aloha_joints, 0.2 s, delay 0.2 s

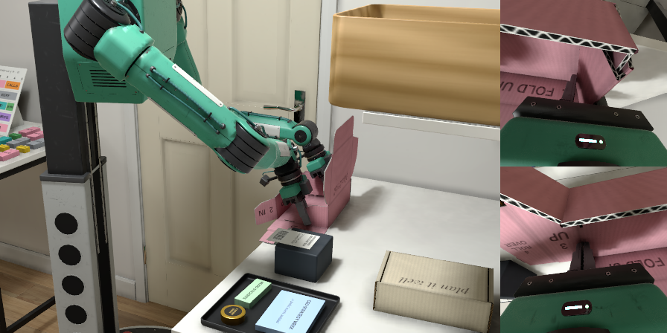R joints 51 2 -100 74 29 -76 105, 526 75 18, 39 -11 -91, 28 96 0, 2. L joints 9 25 -20 88 27 -57 -2, 606 283 28, 49 -16 -86, 32 95 1, 27. Torso joints 830. Base. Camera 546 -1505 749, -11 93 -34, 99 12 1
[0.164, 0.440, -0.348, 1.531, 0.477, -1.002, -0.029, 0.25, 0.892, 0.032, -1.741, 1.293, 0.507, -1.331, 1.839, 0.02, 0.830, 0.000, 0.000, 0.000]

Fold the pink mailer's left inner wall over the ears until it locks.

[0.167, 0.439, -0.348, 1.525, 0.438, -1.003, -0.016, 0.12, 0.879, 0.028, -1.748, 1.251, 0.505, -1.300, 1.831, 0.01, 0.829, 0.000, 0.000, 0.000]
